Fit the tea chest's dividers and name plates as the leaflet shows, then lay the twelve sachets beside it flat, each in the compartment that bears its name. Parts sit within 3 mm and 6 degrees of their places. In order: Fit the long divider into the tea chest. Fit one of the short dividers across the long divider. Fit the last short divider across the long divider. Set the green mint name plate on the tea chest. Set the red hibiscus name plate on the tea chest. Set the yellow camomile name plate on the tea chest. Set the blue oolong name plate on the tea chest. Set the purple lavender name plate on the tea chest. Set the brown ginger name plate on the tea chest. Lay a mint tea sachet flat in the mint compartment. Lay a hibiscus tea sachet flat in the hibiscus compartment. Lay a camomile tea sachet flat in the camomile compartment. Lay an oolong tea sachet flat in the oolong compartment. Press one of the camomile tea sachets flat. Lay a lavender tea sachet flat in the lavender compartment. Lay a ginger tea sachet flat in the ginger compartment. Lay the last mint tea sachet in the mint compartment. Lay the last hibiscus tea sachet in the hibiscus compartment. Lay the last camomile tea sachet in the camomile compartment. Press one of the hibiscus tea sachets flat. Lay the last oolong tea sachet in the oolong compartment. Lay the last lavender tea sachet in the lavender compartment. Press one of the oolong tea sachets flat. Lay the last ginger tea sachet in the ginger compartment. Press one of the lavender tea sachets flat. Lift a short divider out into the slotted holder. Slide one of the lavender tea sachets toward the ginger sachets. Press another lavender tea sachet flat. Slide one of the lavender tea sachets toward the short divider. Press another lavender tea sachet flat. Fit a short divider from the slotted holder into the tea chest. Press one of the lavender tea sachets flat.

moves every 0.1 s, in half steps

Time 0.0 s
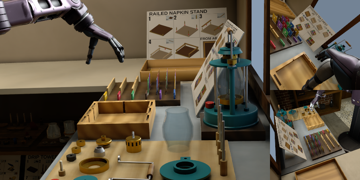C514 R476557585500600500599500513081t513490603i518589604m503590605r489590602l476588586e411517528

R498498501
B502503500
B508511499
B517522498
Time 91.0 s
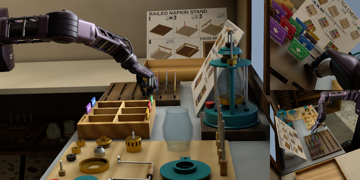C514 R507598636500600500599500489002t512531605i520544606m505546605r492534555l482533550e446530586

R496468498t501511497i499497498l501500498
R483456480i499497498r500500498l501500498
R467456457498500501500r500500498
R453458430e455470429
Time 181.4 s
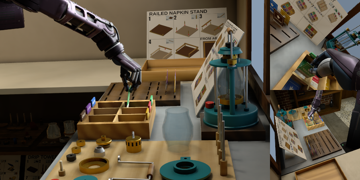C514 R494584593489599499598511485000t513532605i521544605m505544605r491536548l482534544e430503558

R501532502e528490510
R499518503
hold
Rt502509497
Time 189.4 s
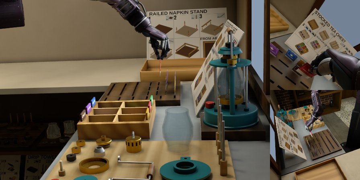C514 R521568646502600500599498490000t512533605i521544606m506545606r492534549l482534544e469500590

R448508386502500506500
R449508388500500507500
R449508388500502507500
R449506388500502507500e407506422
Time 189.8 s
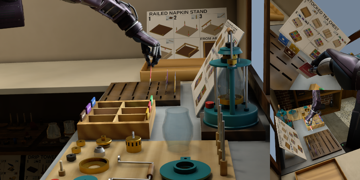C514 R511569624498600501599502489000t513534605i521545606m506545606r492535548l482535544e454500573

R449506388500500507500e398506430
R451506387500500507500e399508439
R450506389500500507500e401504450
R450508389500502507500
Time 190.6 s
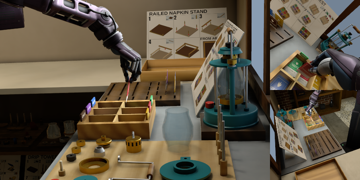C514 R493573581490599501599511488000t513534605i521545606m506545606r492535548l482535544e419499555

R479528456e479500497
R492524484e494504499
Re500506500
R501500502
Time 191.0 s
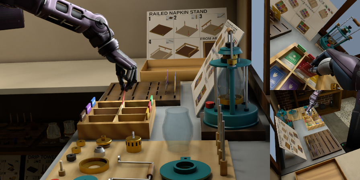C514 R490577575488599502599512488000t513534605i521545606m506545606r492535548l482535544e416499554

hold
hold
R499500506495504496500
R499500506492508491500
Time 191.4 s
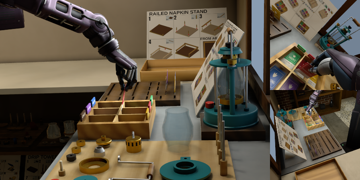C514 R490577575489599501599511488000t513534605i521545606m506545606r492535548l482535544e416500554

R500510507492508491500
R502520503
R504534502499498498500
R506542501
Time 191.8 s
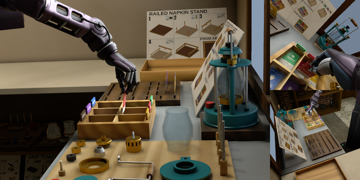C514 R491580575493600498599507484000t513534605i521545606m506545606r492535548l482535544e417502555

R505540504
R501532502
R499518503
hold
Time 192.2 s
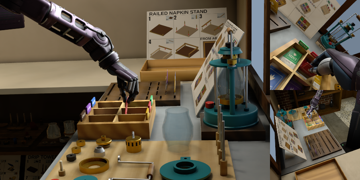C514 R491586576493600498599506485000t513534605i521545606m506545606r492535548l482535544e420503555

hold
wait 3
R500500504
hold
R502500503
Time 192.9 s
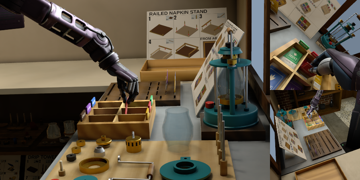C514 R491587576493600498599506485000t513534605i521545606m506545606r492535548l482535544e421503555

hold
hold
hold
R499500503498500501500t502511496i498493497m499493496
R498500501
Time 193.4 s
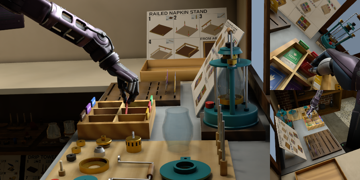C514 R491587576493600498599507485000t513533605i521544606m505545606r492535548l482535544e421503555

hold
R498502501
hold
Rt502509498i499496499m500496499
Rt501503499i500499499m500499499
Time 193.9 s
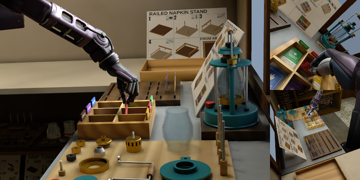C514 R491587576493600497599507485000t513533605i521544606m505544606r492535548l482535544e421503555

Rt500499500i500501500m500501500
Rt500497500i500504500m500503500
Rt500495500i500505500m500505500
Rt500490499i500511500m500511500r500499503l500499502
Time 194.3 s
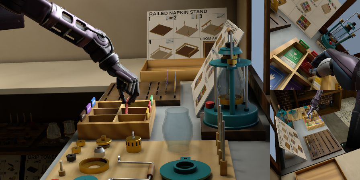C514 R491587576493600497599507485007t513529606i521548606m505549606r492535548l482534544e421503555

Rt500493499i499508500m500508500r500499504l500498503
Rt500496499r500499503l501498503
Rl501499502
Rr500500502
Rm500499500l500500502
R502496503
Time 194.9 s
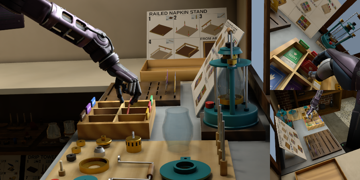C514 R491587576493600497599507485019t513523604i520555606m505555606r492534553l482532548e421503555

R502490503r500500502
R502476503l500500501
R502464506t500501500
R515460531500498500500
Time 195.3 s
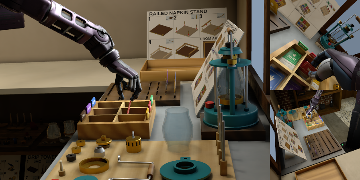C514 R492583576493600497599507485019t513524604i520555606m505554606r492534555l482532549e420502555

R532464560
R549476587502498499500e561508518
R558488598
R559496602501498497500
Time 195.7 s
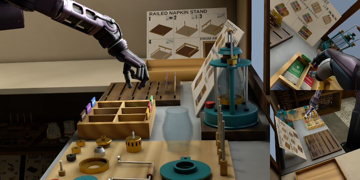C514 R499579589493600498599506486018t513524604i520555606m505554606r492534555l482532550e430503558

R559496602501498497500
R557498604501498497500
R557498604501498497500
R556500602
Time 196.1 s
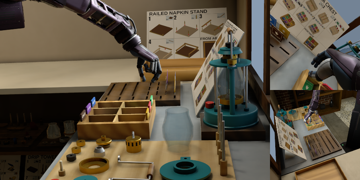C514 R509578606495600498599505487018t513524604i520555606m505554606r492534555l482532550e448501568

R557500604502498496500
R558500601
R557500599
R554500598501498497500
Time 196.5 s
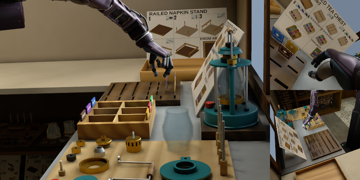C514 R521579627496600499599504488018t513524604i520555606m505554606r492534555l482532550e464501582

R553500597
R549506590502498496500e551506586
R546510582
R534514564
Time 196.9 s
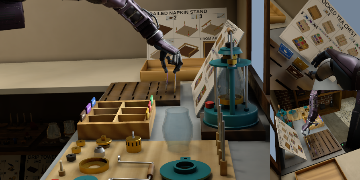C514 R531580645497600500599503489018t513524604i520555606m505554606r492534555l482532550e474502599

R523518543
R509514521
R503506508
hold
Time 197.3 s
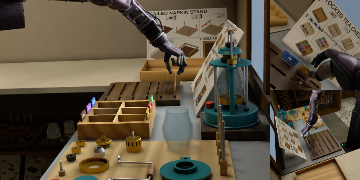C514 R535583650498600500599502489018t513524604i520555606m505554606r492534555l482532550e476504606

hold
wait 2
R497496499
R494496499
hold
